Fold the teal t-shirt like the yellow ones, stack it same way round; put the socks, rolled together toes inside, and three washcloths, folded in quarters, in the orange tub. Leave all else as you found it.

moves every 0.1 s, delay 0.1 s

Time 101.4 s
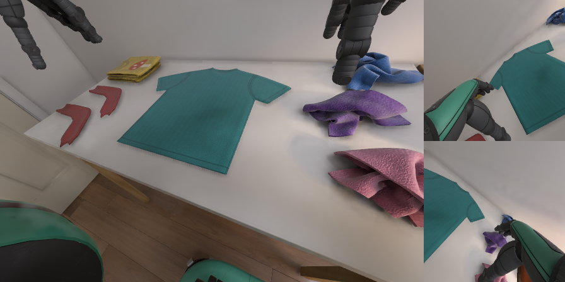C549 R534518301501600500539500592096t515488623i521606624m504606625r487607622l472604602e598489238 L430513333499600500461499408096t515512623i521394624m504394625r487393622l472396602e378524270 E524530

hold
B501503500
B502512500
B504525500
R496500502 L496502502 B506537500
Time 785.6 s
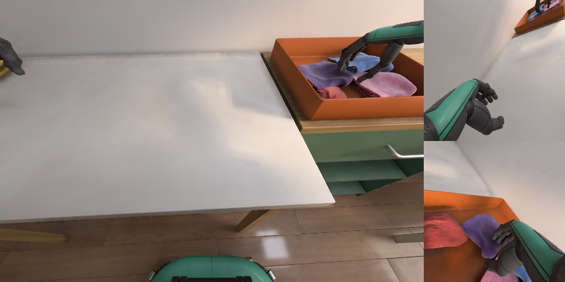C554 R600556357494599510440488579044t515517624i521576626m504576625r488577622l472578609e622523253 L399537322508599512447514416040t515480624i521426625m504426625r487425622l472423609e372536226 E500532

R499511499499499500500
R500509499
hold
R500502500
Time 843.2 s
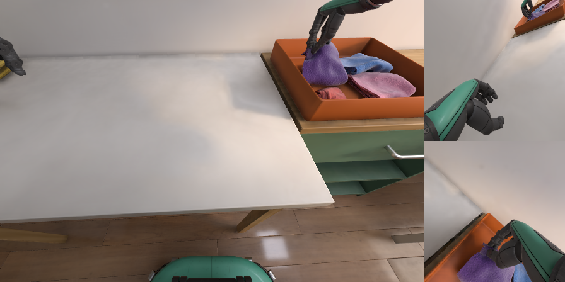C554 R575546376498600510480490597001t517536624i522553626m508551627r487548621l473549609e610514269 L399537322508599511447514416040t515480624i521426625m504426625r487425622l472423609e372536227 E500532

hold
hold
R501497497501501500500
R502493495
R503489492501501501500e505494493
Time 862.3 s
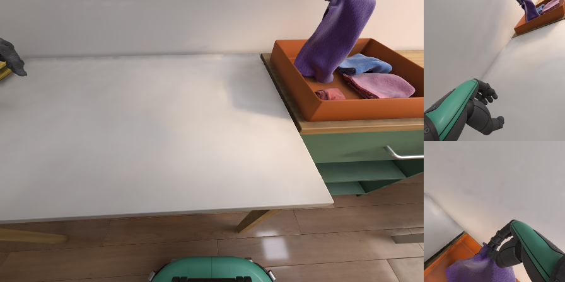C554 R579517384494597525477474594001t518536624i522553626m509551627r487548621l473549609e604507273 L399537322508599511447514416040t515480624i521426625m504426625r487425622l472423609e373536227 E500532

R495512511500503500500
R496512510501503500500
R497511508501503499500
R498509506
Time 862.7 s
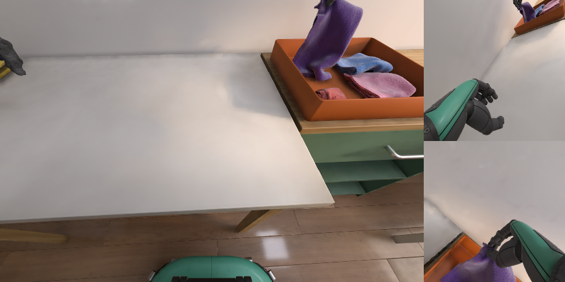C554 R577523389495597526482474595001t517536624i522553626m509551627r487548621l473549609e601508275 L399537322508599511447514416040t515480624i521426625m504426625r487425622l472423609e373536227 E500532

R499505504500501500500
hold
hold
hold
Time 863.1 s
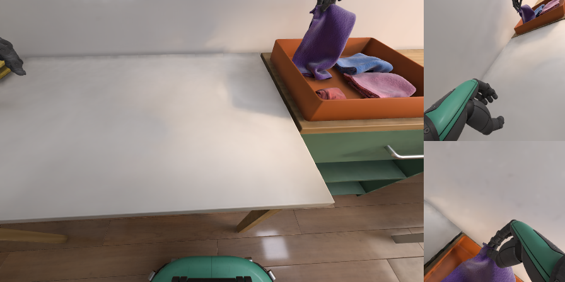C554 R577525391495597526483474595001t517536624i522553626m509551627r487548621l473549609e600508276 L399537322508599511447514416040t515480624i521426625m504426625r487425622l472423609e373536226 E500532

hold
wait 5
R500494497501500500500
R501488495
R501483493502499500500
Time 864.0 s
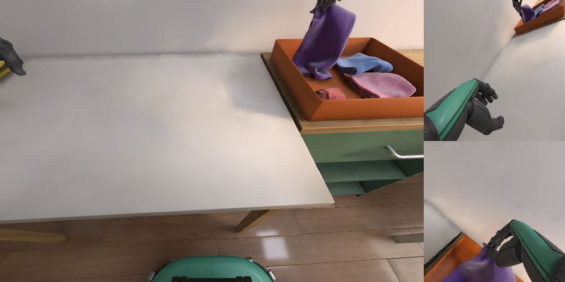C554 R577525391495596526483473595001t517536624i522553626m509551627r487548621l473549609e601508276 L399537322508599511447514416040t515480624i521426625m504426625r487425622l472423609e373536226 E500532

R502482492502499501500
R502482492502499501500
R501482491502499500500
R500481490502499500500
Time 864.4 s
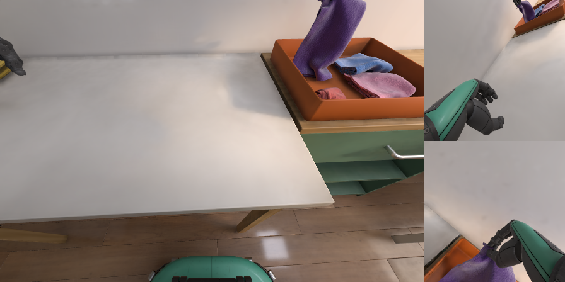C554 R577517388494596529482471594001t517536624i522553626m509551627r487548621l473549609e603507274 L399537322508599511447514416040t515480624i521426625m504426625r487425622l472423609e372536227 E500532

R501480490502499501500
R501480489503499501500
R500480488503499500500
R499477487503497501500e506494490
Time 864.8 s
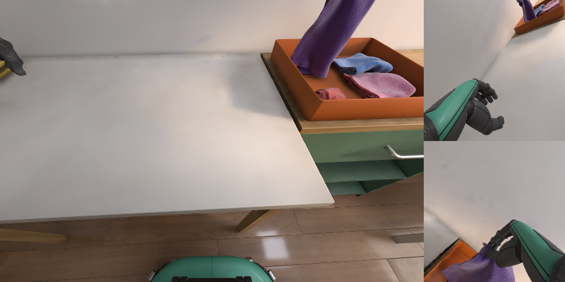C554 R577509384493594532481467593001t518537624i522554626m509552627r487548621l473549609e605505271 L399537322508599511447514416040t515480624i521426625m504426625r487425622l472423609e373536227 E500532

R498475486504494501500e506494491
R497473484504493502500e506496491
R496473483504493502500
R493474483505492501500
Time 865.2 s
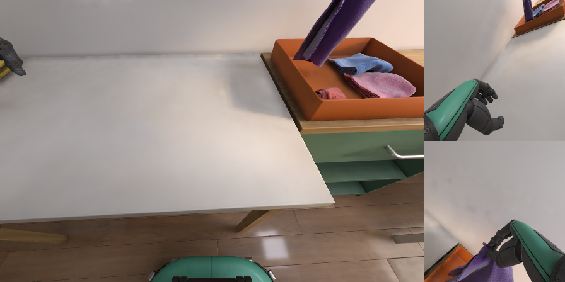C554 R577498378489592537476462589001t518537624i522554626m509552627r487548621l473549609e608503267 L399537322508599511447514416040t515480624i521426625m504426625r487425622l472423609e373536227 E500532

R491477483505492501500
R490484483504491502500
R489490484504490502500
R486495485503488501500
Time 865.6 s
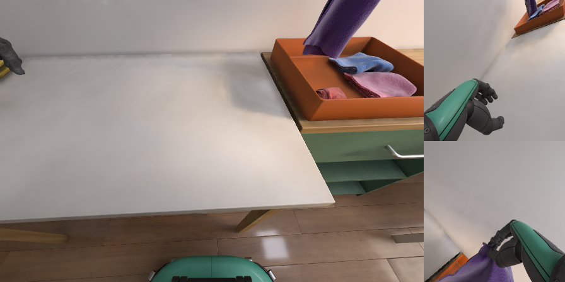C554 R573489371483589541466455583001t518537624i522554626m509552627r487547621l473549609e610503264 L399537322508599512447514416040t515480624i521426625m504426625r487425622l472423609e373536227 E500532

R481498486501486501500
R476500486500484500500
R473500487499483500500e496499504
R472500489499483500500
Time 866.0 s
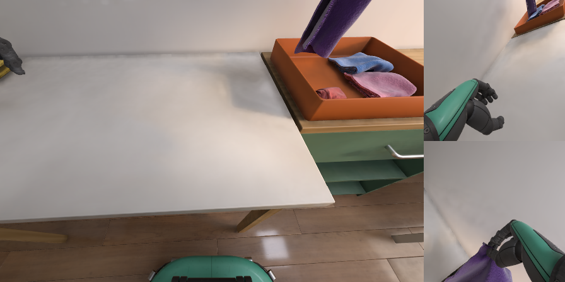C554 R564487364474588540451453573000t519537624i522554626m509551627r487547621l473549609e611505264 L399537322508599511447514416040t515480624i521426625m504426625r487425622l472423609e372536227 E500532

R471499490500483500500
R472501494500483499500
R475502498499484499500
R476507500498484497500
